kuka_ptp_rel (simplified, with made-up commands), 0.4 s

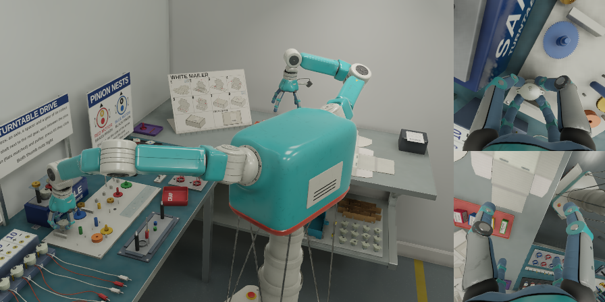R joints 72 97 -43 123 115 -101 -41, 341 -374 243, 1 1 -100, 0 100 1, 126, tips 0 -73 123, 72 0 123, 0 72 123, -72 0 123. L joints 88 87 -116 74 -65 52 -84, 473 619 26, 14 5 -99, 19 -98 -3, 27, tips 0 21 122, 19 0 122, 0 -19 122, -21 0 122. Torso joints 363. Base. Camera -705 1066 925, 62 -64 -46, -70 -71 5

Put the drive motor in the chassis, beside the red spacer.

L: PTP_REL {A1 5.67, A2 7.91, A3 0.12, A4 11.58, A5 -6.04, A6 3.25, A7 2.86}
L: GRIP(11.1)
L: SET_index({index_x 0.9, index_y 0.0, index_z 1.0})
